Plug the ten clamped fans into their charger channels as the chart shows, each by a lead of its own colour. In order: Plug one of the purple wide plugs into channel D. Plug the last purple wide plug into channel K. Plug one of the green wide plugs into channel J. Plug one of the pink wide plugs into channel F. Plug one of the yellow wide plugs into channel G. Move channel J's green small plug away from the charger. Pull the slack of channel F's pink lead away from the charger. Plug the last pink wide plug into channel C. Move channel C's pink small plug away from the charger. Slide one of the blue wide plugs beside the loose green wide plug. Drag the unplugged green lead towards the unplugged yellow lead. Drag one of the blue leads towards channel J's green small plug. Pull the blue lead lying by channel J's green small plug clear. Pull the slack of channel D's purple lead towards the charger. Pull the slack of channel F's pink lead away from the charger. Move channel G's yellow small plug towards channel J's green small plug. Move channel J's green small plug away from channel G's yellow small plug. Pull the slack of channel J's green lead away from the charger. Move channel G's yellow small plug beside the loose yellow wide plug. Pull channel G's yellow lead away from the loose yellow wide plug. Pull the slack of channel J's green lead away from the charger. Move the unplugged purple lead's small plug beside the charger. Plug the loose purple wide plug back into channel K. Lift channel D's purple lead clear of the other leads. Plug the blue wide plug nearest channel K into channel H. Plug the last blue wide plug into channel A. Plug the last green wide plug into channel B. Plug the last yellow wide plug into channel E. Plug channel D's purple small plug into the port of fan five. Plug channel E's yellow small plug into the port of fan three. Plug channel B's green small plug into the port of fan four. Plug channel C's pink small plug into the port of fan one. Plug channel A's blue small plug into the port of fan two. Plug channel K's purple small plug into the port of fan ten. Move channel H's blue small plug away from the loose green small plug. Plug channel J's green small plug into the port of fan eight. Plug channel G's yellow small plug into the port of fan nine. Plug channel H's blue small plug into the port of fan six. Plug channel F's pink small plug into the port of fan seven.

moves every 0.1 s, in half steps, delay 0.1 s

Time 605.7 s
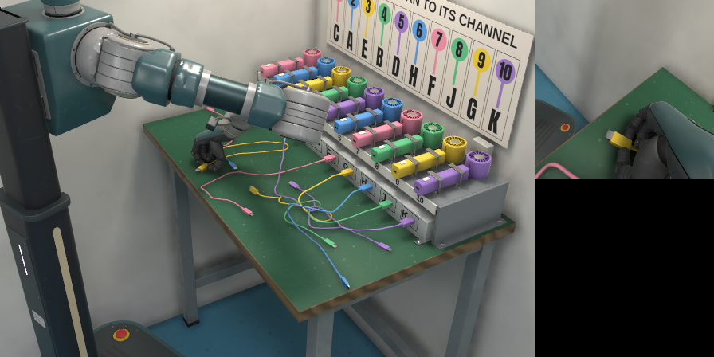C533 R462724601488598483425503566002t518535605i518559606m507544571r490540563l479539557e516645527

R498486499m500500497l500500498
R498478501t501516491i503484492m500500497r500500497l500500498
R498474499500496500500t501512493i501488494m500500497l500500498
R501468489500476500500t501507496i500492497m500500497r500501497l500501498
R506462479500454500500m500500497r500501497l500501498
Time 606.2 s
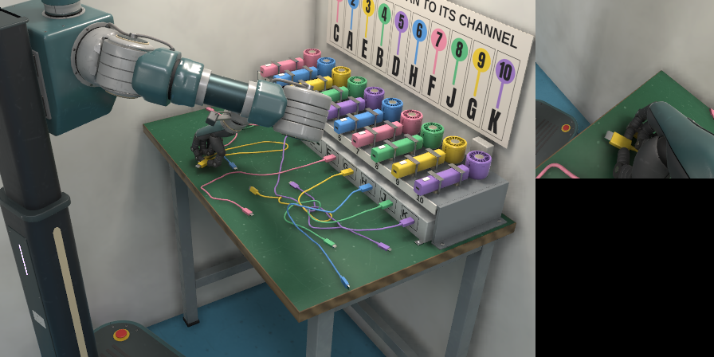C533 R462720600489598482423503564002t517534606i518559607m507544567r490540559l479540553e516643526

R510458476500442500500t502509496i502491496m500500497l500501498
R511458474498438501500t502511494i502489494m500501498r500501499
R511460476498438499500t502513493i503488493l500501499
R514464477498438499500t502515492i503486492m500501499r499502499
R520474483500438500500t502517491i503484491
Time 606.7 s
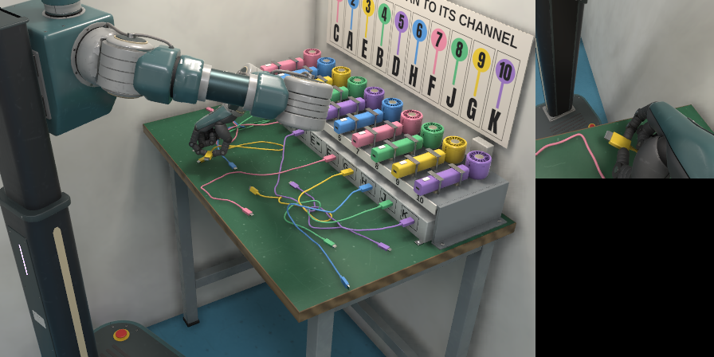C533 R466709594499598479402503519003t518534606i521559607m507545563r490541557l478542551e517639530

R526484490500438500500t502519489i502483489
R532490495498438499500e500488548
R532494496498438499500
R532494496498438499500
R534494496499438498500
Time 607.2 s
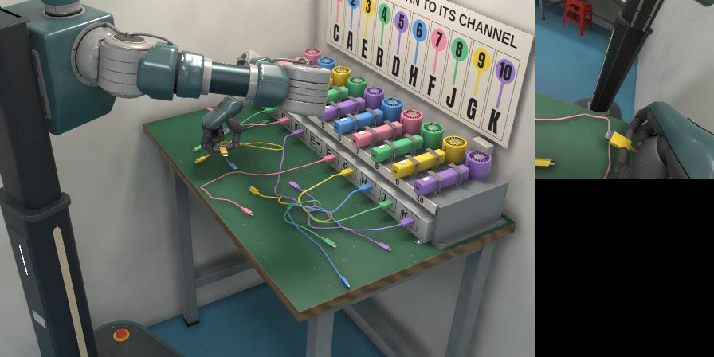C533 R474706592510598482407503465003t518534606i518559607m507545563r490543556l478542551e518637540

R534492496499438498500
R534494496500440500500
R534494496499440498500
R534494496499440498500t502517490i503485491
R532494496498438499500t502514493i503488494r500501499e499470525
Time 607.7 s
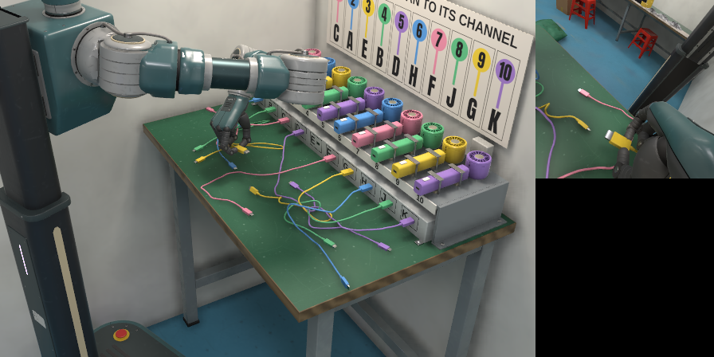C533 R484704591518598490438503421003t518534606i518559607m507545563r490543556l478542551e517635547

R535494498498438499500i502488494e500454527
R537494505499438498500i500487493e499446525
R541498513500440500500t502516491i499485491e498460520
R544502520498440501500t503518489i504484490e496476520
R545506526498440499500t502519489
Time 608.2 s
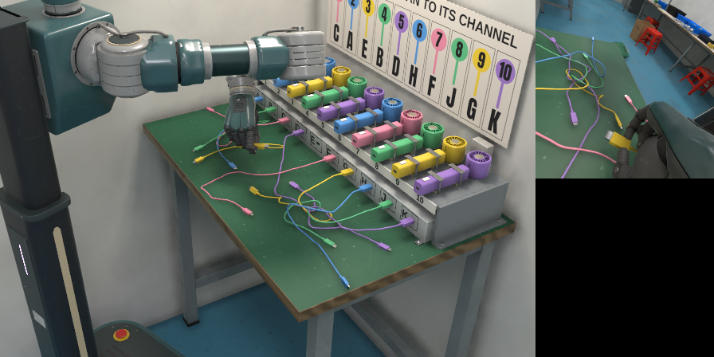C533 R494704593521598500488503401003t518534606i520559607m507545563r490543555l478542551e516625553

R547504530498438499500t503521488i502482489
R547504532499440498500
R550508533499444498500
R552512534499452498500
R550516535499468498500
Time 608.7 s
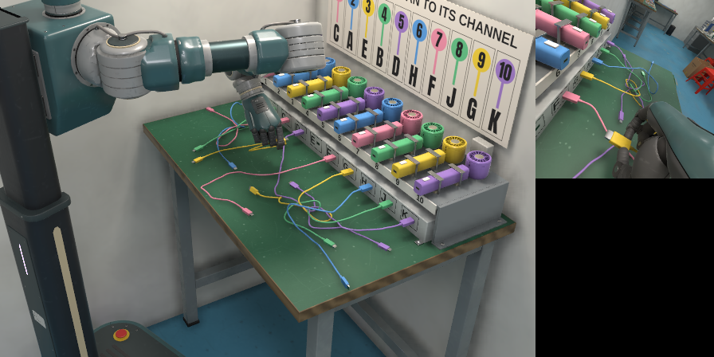C533 R507706601519598509539501408003t518535606i519559607m507545563r490543555l478542551e516622556

R543518531500482500500
R523512520502492499500
R507504508
Rt502516491i503485492
Rt502512494i502489495m500500499l500500499
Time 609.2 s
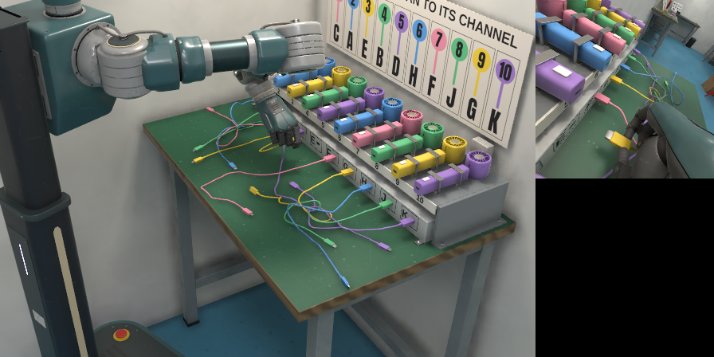C533 R515709607518598512550501413003t518535606i519559607m507545563r490543555l478542551e515622557

Rt501509496i502491497
Ri502491496
Rl501500501
R496500499
hold
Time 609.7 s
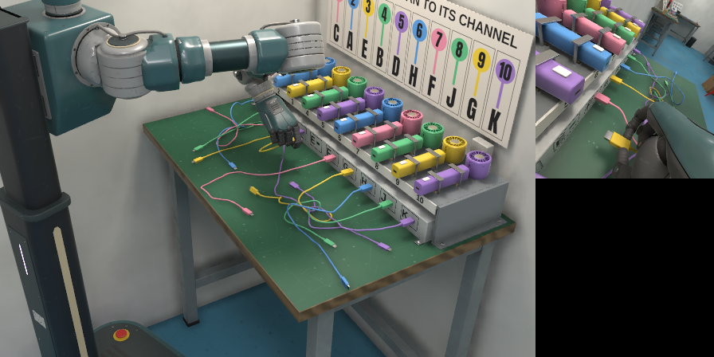C533 R515709607518598512550501413003t518534606i519559608m507545562r490543555l478542550e515622557

hold
hold
R510510505497502505500
R521524513494502508500
R522532512494502508500
R513530509
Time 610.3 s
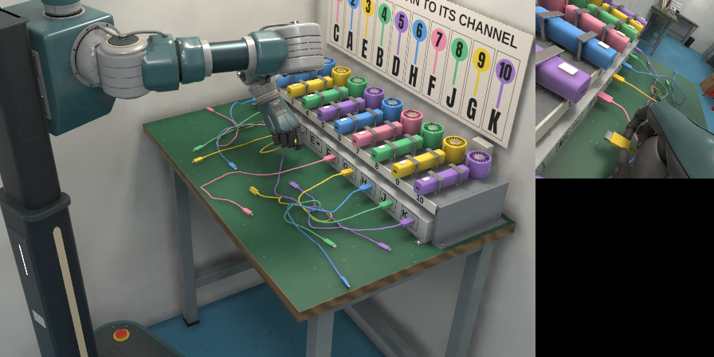C533 R517711608515598510549501413003t518534606i519559608m507545562r490543555l478542551e515624558

R505518503
R500506500
hold
hold
R486498494
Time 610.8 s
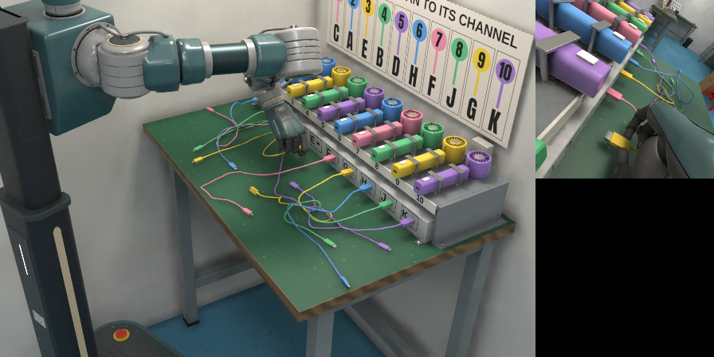C533 R519716609513599509549501413003t518534606i519559608m507545562r490543555l478542551e514626560

R471498486499502502500
R465498481
R465500481499502504500
R465500481499502504500
R468500483497502503500e500498500
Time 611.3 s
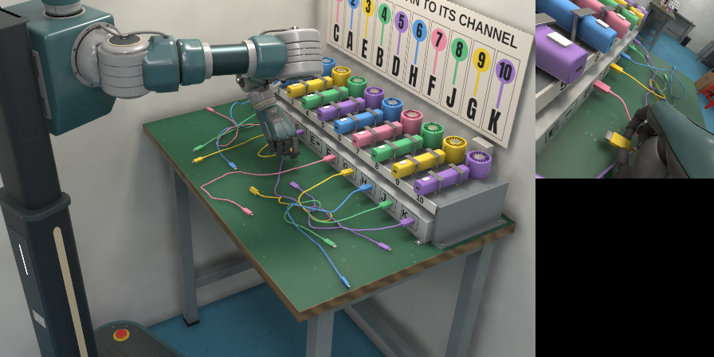C533 R513716605511599508548502412003t518534606i519559608m507545562r490543555l478542551e515627558

R478500488
hold
hold
hold
R518498511501502502500i501490494m500500501
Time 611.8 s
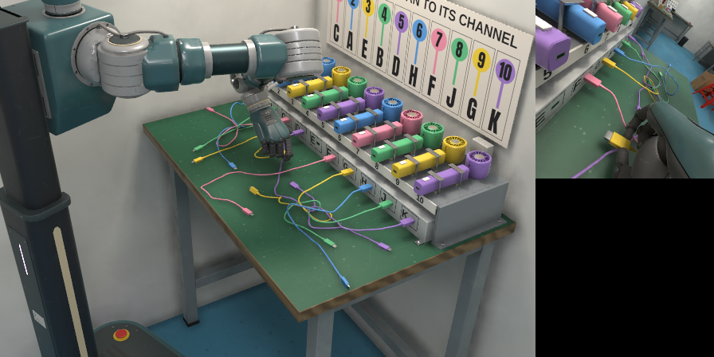C533 R509716603510599506547501412003t518534606i519559608m507545562r490543555l478542551e515626558

R538496522
R549496529
R547498530498500501500
R546498528
R543498525
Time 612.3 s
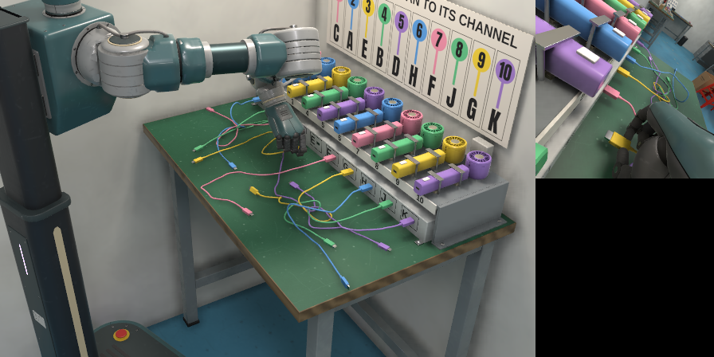C533 R518716609509599506546501411003t518534606i518559608m507545562r490543555l478542551e514626560

R533498519
R519498513
R509498508
R506498505
hold
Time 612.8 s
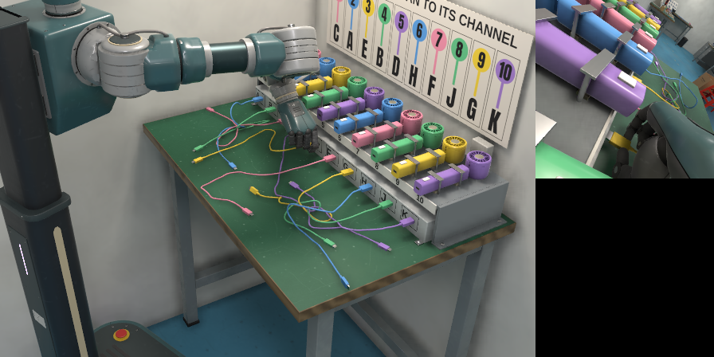C533 R526716613509599505546501411003t518534606i518559608m507545563r490543555l478542551e513627563

R502498501
R502498501
R503498503
R503500503t502511495i502489493
R503500503t503514494i503487492
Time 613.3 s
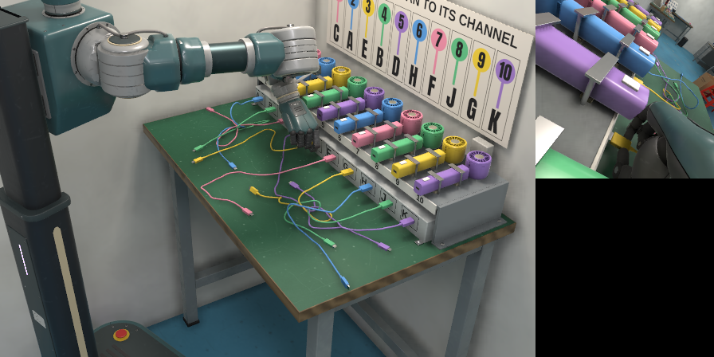C533 R527716614509599506546501411003t518534606i518559608m507545563r490543555l478542551e513627563

Rt503516492i503485491
Rt503517491i503483490
Rt503519489i502481487
R501498504t503520489
hold
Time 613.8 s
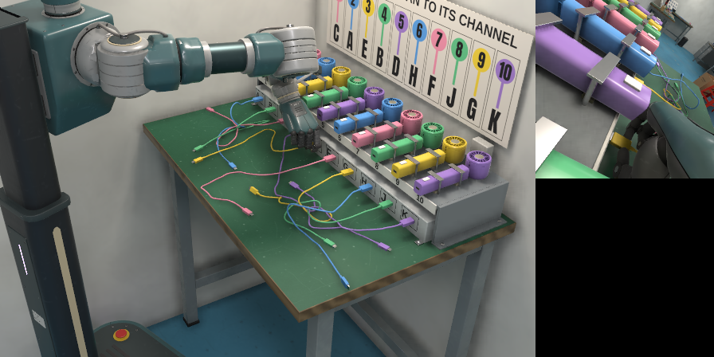C533 R527716614509599506546501411003t518534606i518559607m507545563r490543555l478542551e513627563

hold
R504498499
R505498496502502501500
R504498501507502502500
R504498505507500504500
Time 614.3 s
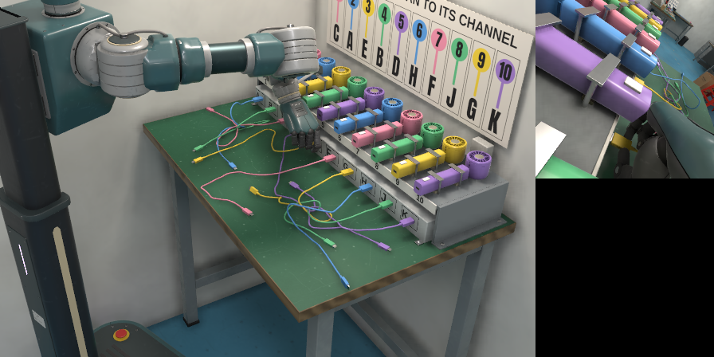C533 R528716614508599507545502411003t517535606i518559607m507545563r490543555l478542551e513627563

R506496505502500499500
R507496502495500497500
R507498504
R506498506498500499500
hold
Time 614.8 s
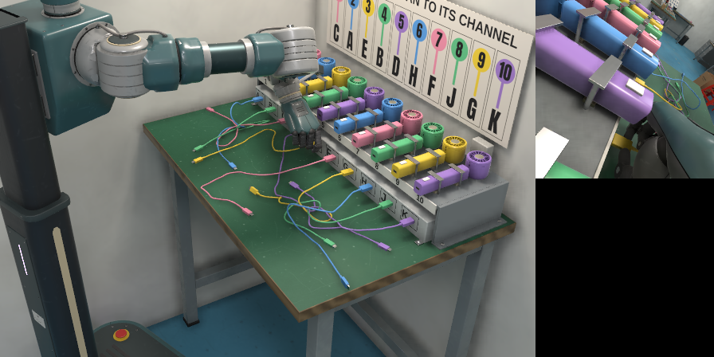C533 R528716614508599506546502411002t516535606i518559607m507545563r490543555l478542551e513627563

R506498505
hold
hold
R504498507501500496500t506520489
R504498507504500493500
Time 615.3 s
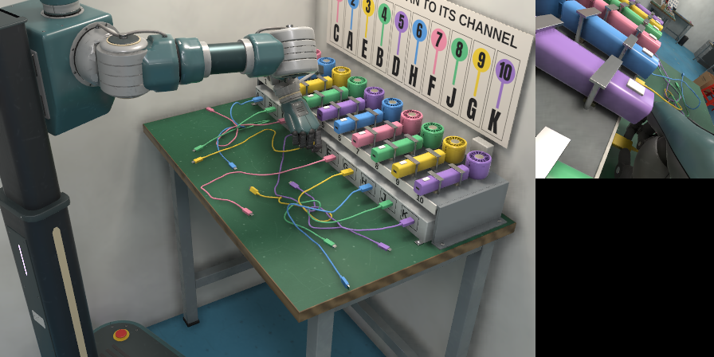C533 R528716614509599506546502411002t516535606i518559607m507545563r490543555l478542551e513628563

R506496506509500495500
R510496505511500497500
R511496507506500494500
R510496512498500488500
R509496508493500490500
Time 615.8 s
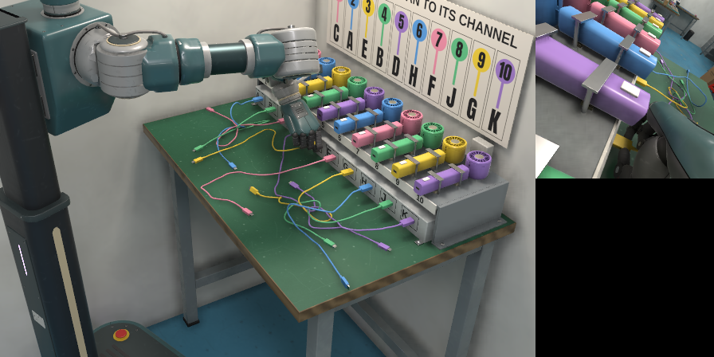C533 R529716615513598511546504411002t517535606i518559607m507545563r490543555l478542551e514627562

R510494505491500492500
R512496507497500497500
R513496509504500501500
R511494507507500502500t504520488i504481489
R506494506
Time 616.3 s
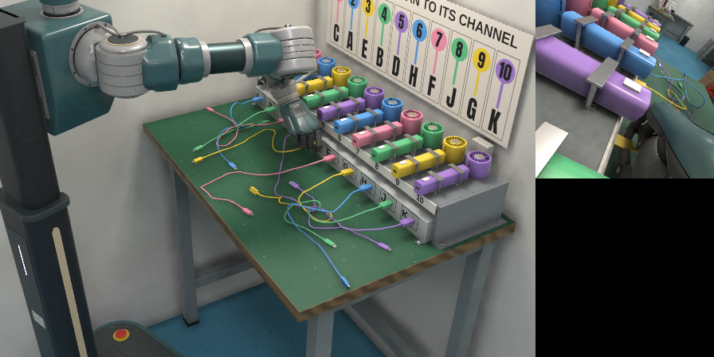C533 R529716615516598509546501411002t516535606i518559607m507545563r490543555l478542551e513628564

R506496505
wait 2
Rt502510495i502489495
Rt500500499i500499500
Rt500499500i500501500
Rt501499500i500501500
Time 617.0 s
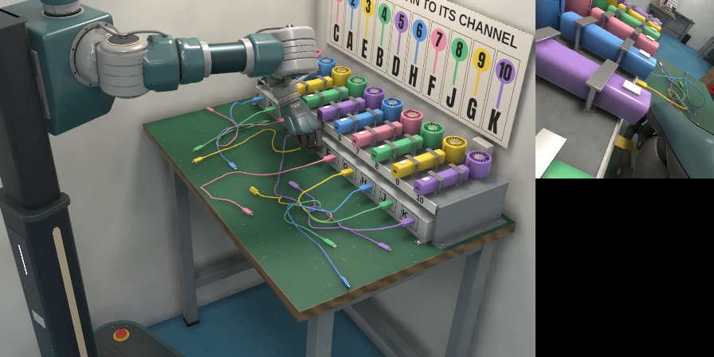C533 R530716615516598510545501411004t514534606i518560608m507545563r490543555l478542551e513628563

Rt501498501i500501499
Rt501497500i500502499
Rt500495499i499503499
Rt500497500i500503500
Rt501499500m500499505r500499502l500499501
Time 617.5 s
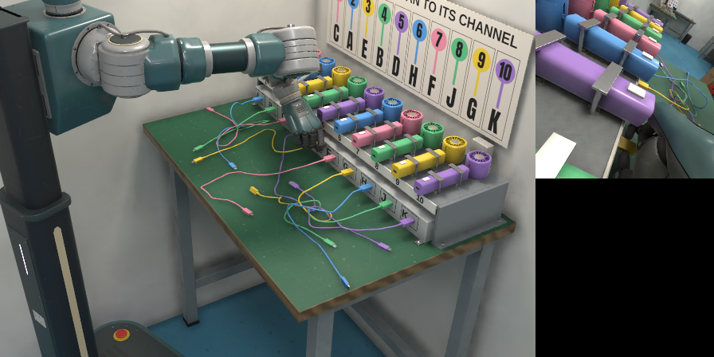C533 R531716616516598510546501411010t515529606i518564607m507545563r490543555l478542551e513627563

Rt502500500m500499506r500498506l501498505
R491488497m500500506r500496506l500498504
R479468487m500500506r500498506l501498506
R474460477500486500500m500499505r500500504
R476470463500462500500m500499504r500501503l501500504
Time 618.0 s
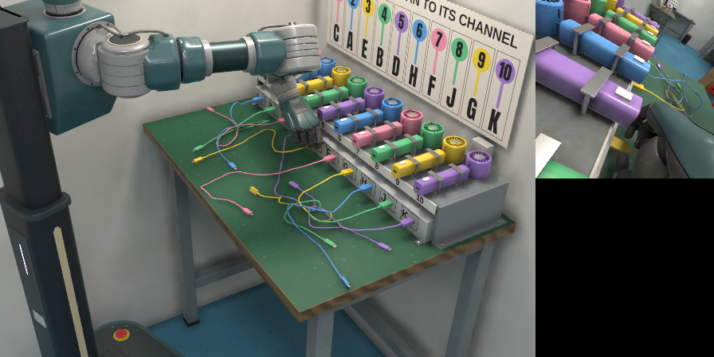C533 R528712614516598510546502411011t517529606i518565607m507544571r490540563l478539557e514626562

R485486457502444501500r500500502l500500502
R489494455502436501500e518470421
R490498455501434502500r500500501e514486416
R489498457500434500500e512498402
R492498459502436501500e507512391
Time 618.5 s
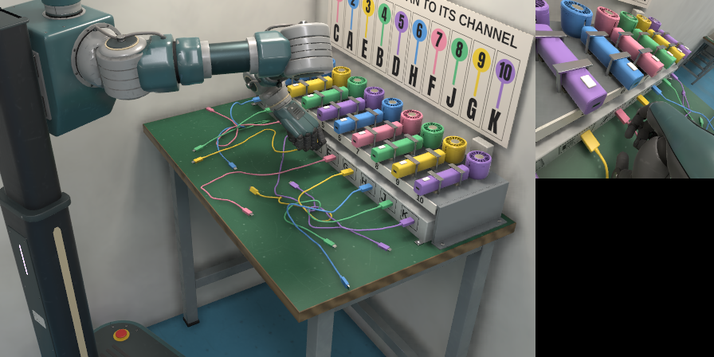C533 R525709603508598518584503446011t517529606i518565607m507543574r490540566l478539559e518619544

R492500459502436501500e500514383
R492498459501436502500e493518379
R492498459501434502500e482516378
R492498459502434501500
R492498459502436501500
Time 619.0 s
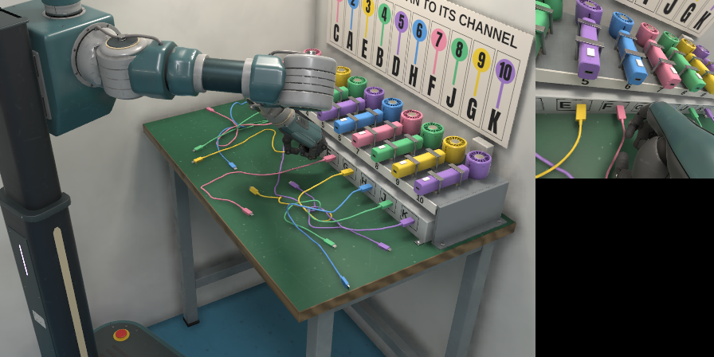C533 R523709594496598519600505494011t517529606i518565607m507543574r490540566l478539559e518622515

R492498459501436502500
R494500458501434502500
R491518450501438502500
R488542441500448500500
R488548447500464500500
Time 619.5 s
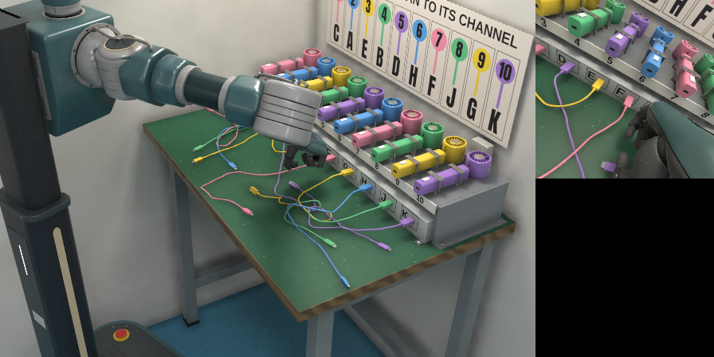C533 R521711581484598514584507553011t517529606i518565607m507543574r490540566l478539559e508623489

R494528473500482500500
hold
hold
hold
R493516498501508502500
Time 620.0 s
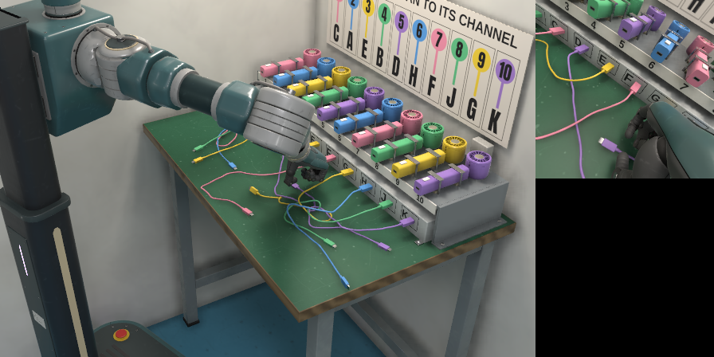C533 R520716576482598512577507563011t517529606i518565607m507543574r490540566l478539559e505625484

R493532498501512502500
R494536500500510500500
R496526501
R498516499500502500500e502508506
R498510499e498508501
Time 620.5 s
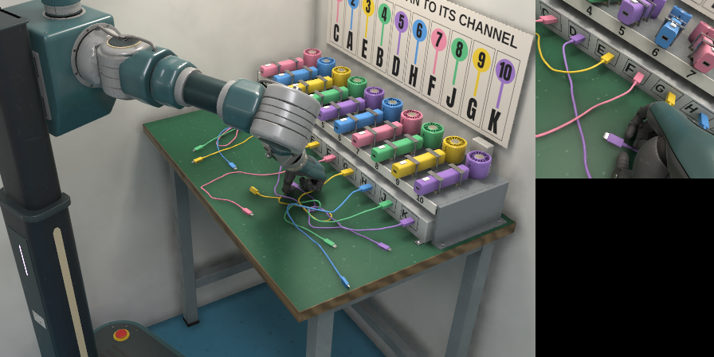C533 R519723576482598513581507558011t517529606i518565607m507543574r490540566l478539559e507625488

R498508499e500506500
Ri499501501e501504502
hold
Ri499502502
Rt501502500i500500502
Rt501505500i500497502
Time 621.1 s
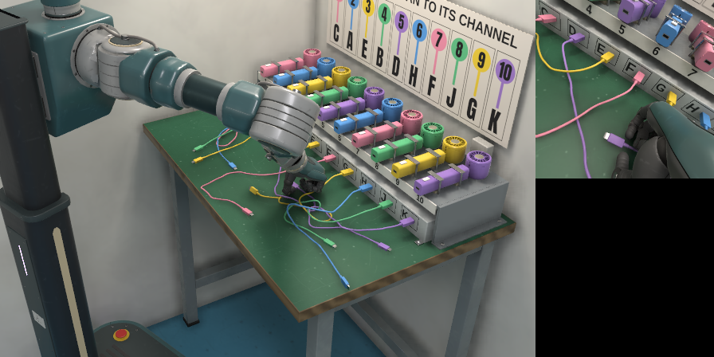C533 R520724576483598513581507558010t517529606i518564606m507543574r490540566l478539559e507627488

hold
Ri500497501
Rt500502500i500496501
hold
Rt500502500i500496501
